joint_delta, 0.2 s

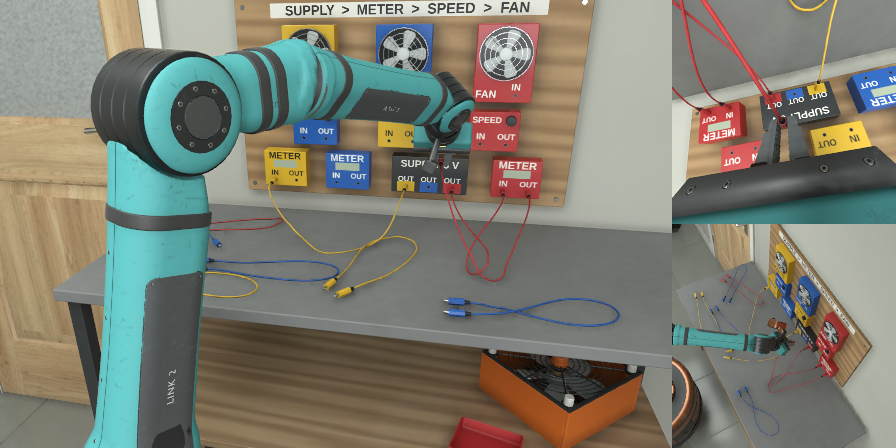R joints 7 7 95 36 40 -50, 873 -14 191, 69 30 -66, -39 92 0, 12. Camera -182 -471 499, 76 53 -37, 57 -82 -2

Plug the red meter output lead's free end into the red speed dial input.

R532549418496541494488
